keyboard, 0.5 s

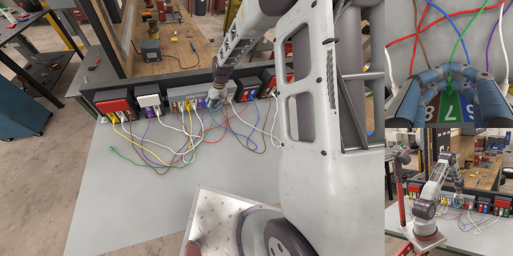R 128 542 518, 0 100 -2, -98 0 -20, 0, tips 18 -4 144, 18 8 144, -18 11 146, -18 -11 145. Base. Head 16 55. Camera 594, 0 82 57, 100 0 0

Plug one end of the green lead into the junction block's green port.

> a1 r1 w5
